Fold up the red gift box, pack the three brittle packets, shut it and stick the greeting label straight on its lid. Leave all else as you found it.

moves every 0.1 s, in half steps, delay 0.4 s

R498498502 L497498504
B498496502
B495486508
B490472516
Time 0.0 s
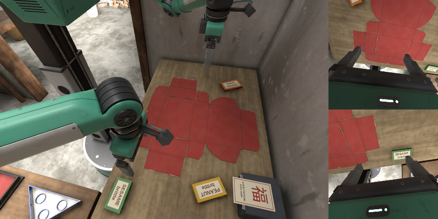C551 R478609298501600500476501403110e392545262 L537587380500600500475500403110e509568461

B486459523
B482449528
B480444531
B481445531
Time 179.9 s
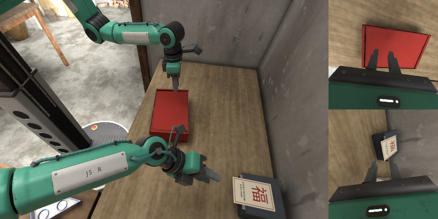C551 R533625283580558483556418488030e408561257 L509622376509598485487486402025e425582432

R499498504
R499496506 L499498504
R497496506
L497498504
hold
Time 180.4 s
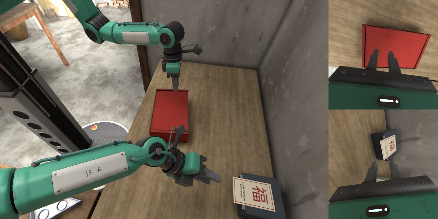C551 R533625283580557483556418488030e408561258 L509622376509598485487486402025e425582432

hold
R512514500498502486500
R527532496494502473500
R529542496492500469500
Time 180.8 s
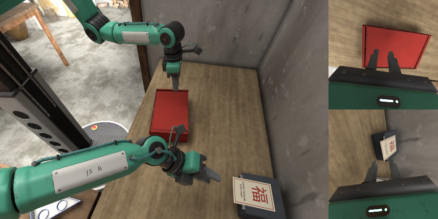C551 R532625283580557483556418488030e408561258 L509622377509598485487486402025e425582433

R531538494494500471500e506552582
R535540493494500475500e529532577
R542534492493500477500e557510569
R546530492495500481500e574494561
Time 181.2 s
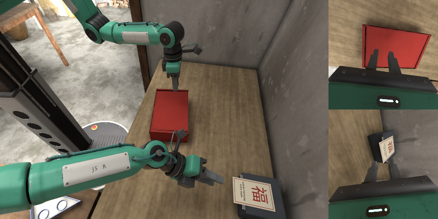C551 R538630282588544481543410490030e407570268 L509622376509598485487486402025e425582433

R550516493e581480552
R548502493501500496470e577474541
R529496494
hold
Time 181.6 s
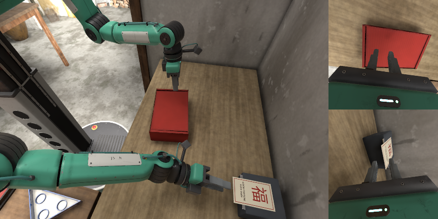C551 R547639280594527479527404494030e416574282 L509622376509598485487486402025e425582433

hold
hold
hold
R492514503
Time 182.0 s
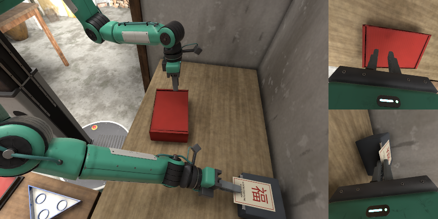C551 R554637279595523479523403494000e426570287 L508622377509598485487486402025e425582433

R475504506
R452488513
R423460517501500504500
R408432519500500500500
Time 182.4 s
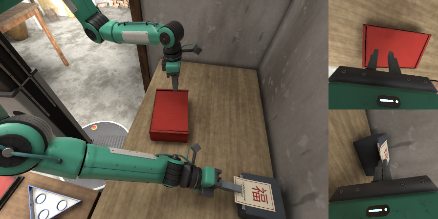C551 R554637279595523479522403495000e426570287 L509622377509598485487486402025e425582433

R407424525499500494500
R416434538497498492500
R424456564499496494500
R429476587501494496500e448510494
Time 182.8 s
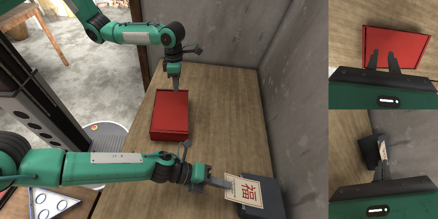C551 R541630281595525479524403494000e405576277 L509622376509598485487486402025e425582433

R431486601500494498500e458514508
R430490605498494498500e461518521
R432492607500494498500e463520529
R432492605500494500500e465520531
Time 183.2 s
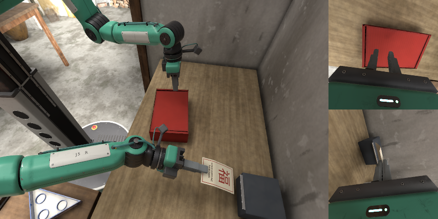C551 R524621294596521481521402495000e389578272 L509622376509598485487486402025e425582433

R434492606500494500500e467520536
R432494607500494500500e468520538
R432494605500494498500e470518540
R438498604498494498500
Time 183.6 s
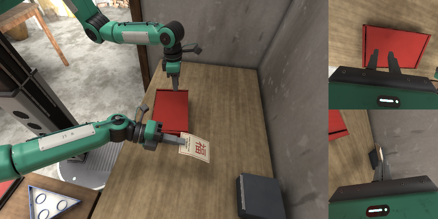C551 R510620316597521485521402496000e381582277 L509622377509598485487486402025e425582433

R460508609498496498500
R484520607501496496500
R511530591501498494500
R525532566
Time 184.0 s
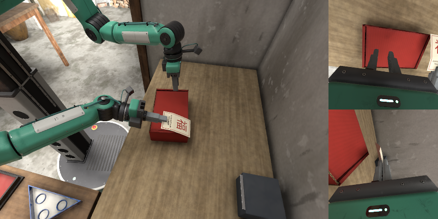C551 R496619338597521490520402498000e373586286 L509622376509598485487486402025e425582433

R519520535
R504506511500498500500
hold
hold
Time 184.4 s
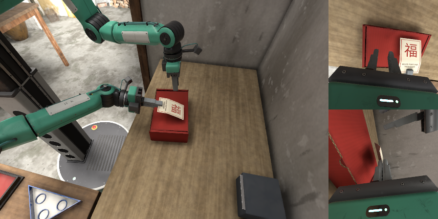C551 R497625357598518490517402498000e378590301 L509622377509598485487486402025e425582433

hold
hold
R500500498
hold
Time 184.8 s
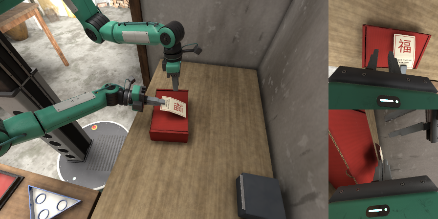C551 R497626359598518491517402498000e379590302 L509622377509598485487486402025e425582433

hold
R496498499
R489502494498502498500
R481508491
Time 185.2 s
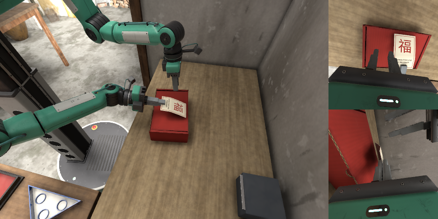C551 R498626358598518491518402498000e379590302 L509622377509598485487486402025e425582433

R481516493
R488520498
R494520501
R496518501 L499502496
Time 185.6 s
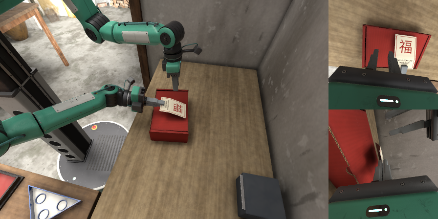C551 R496627357598517490517401499000e377590301 L509622377509598485487486402025e425582433

R494516501501500504500 L490512468506498501500
R492516501501500508500 L483522435514496502500
R492516501500500512500 L477530410518496503500e524474435
R494514499500500512500 L475538409518496503500e540466449
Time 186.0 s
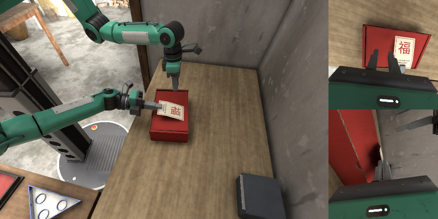C551 R494632357598517490517401498000e377590302 L509622376509598485487486402025e425582432

R496508501501500508500 L481552439512498502500e536474475
L489562478e518488488
L492554497500500500500e505496495
L496538501e510494501
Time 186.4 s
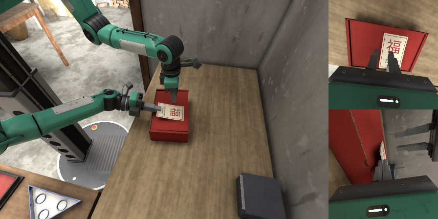C551 R493635357597524490524403498000e376590302 L505629359507600497490498401025e429577421

R497494504 L510524501e526486504
L524520501e531480496
L536520501e530476486
L540518502
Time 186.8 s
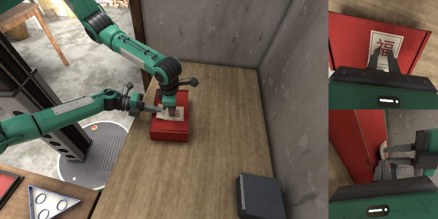C551 R493637357596527490526404498000e376591302 L504639356507600499490500401024e432575420

L542518504
R493498503500500498513 L538516505
L530514504
hold
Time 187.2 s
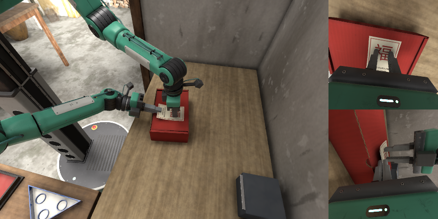C551 R493636357596526490526403497000e376591303 L509639355506600499490499401025e439570418

L509516507
R498498500
R494490499
R488484500499500496500 L501512508
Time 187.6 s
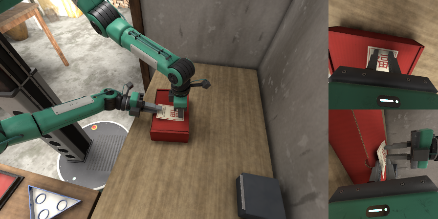C551 R493636357596525491525403497013e376591302 L514639354505600499490500401025e442566415

R471488504499500494500 L489498508
R461498506499500492500 L470482510
R472512510 L452478509
R490524513 L448488509
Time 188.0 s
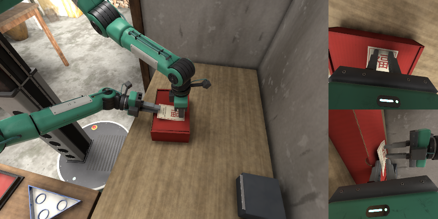C551 R491634357597524491524403498013e375591302 L514639354506600499490500401025e442567415

R501518510 L461516506
L475534504
L477528505
L467518505
